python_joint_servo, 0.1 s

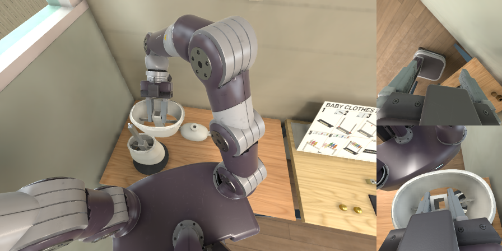R joints -21 28 -9 102 -154 -92 35, 301 11 472, -63 23 -74, 35 94 -1, 35. L joints 98 2 22 130 -1 23 1, 22 447 309, -1 4 -100, 99 14 -1, 94. Torso joints 749. Base. Camera 5 -17 908, 48 -13 -87, -27 -96 0
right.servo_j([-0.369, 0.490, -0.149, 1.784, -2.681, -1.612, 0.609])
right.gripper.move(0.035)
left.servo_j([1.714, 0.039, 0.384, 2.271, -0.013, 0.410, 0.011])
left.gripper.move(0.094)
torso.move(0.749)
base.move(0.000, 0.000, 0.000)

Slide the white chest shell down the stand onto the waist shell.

right.servo_j([-0.432, 0.563, -0.181, 1.639, -2.642, -1.680, 0.695])
right.gripper.move(0.025)
left.servo_j([1.714, 0.039, 0.384, 2.270, -0.014, 0.410, 0.012])
